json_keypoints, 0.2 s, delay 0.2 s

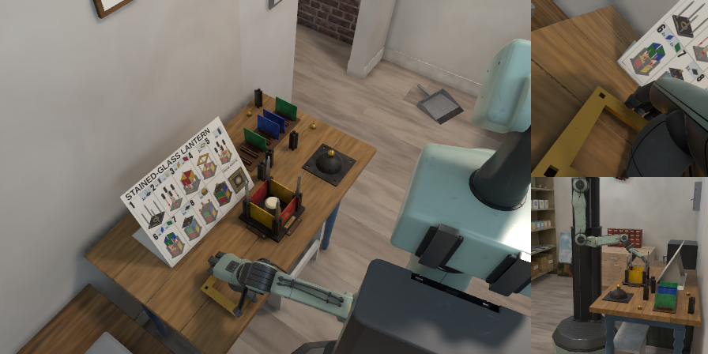R 80 453 28, 15 -3 -99, 20 98 0, 115, tips 21 -27 140, 28 136 143, 5 135 144, -16 135 140. Base. Camera -389 135 1285, 56 25 -79, 42 -91 1
{"arm": {"points": [61.4, 456.9, 146.8, 65.9, 386.8, 28.3, 93.4, 519.2, 28.2], "thumb": [20.6, -27.0, 140.1], "index": [27.5, 135.9, 143.3], "middle": [5.0, 135.1, 144.4], "ring": [-15.9, 134.7, 140.3]}, "base": [0.0, 0.0, 0.000]}

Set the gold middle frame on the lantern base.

{"arm": {"points": [87.7, 456.4, 231.6, 88.7, 387.1, 112.6, 116.1, 519.5, 112.6], "thumb": [17.7, -13.0, 144.6], "index": [27.3, 121.0, 148.4], "middle": [5.2, 127.1, 146.2], "ring": [-15.3, 130.9, 141.5]}, "base": [-0.1, 0.0, 0.000]}
